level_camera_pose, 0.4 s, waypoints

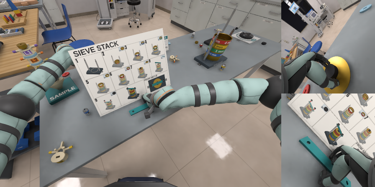R 34 479 294, 0 100 0, -47 0 88, 25, tips 13 13 90, 13 65 91, 5 36 62. L -340 452 536, 0 100 0, 26 -1 -97, 49, tips 13 -8 104, 17 -70 105, 4 -70 105. Base. Head 0 36. Camera 477, 0 79 62, 100 0 0
R509620323500600500453500588025t500500500i500500500m500500500 L415613384500600500526499403049t500500500i500500500m500500500 B500500500 E500500

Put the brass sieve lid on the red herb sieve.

R509620323500600499453501588019t501504500i500496501 L415613384500600499526499403039t500495500i500506500m500505500
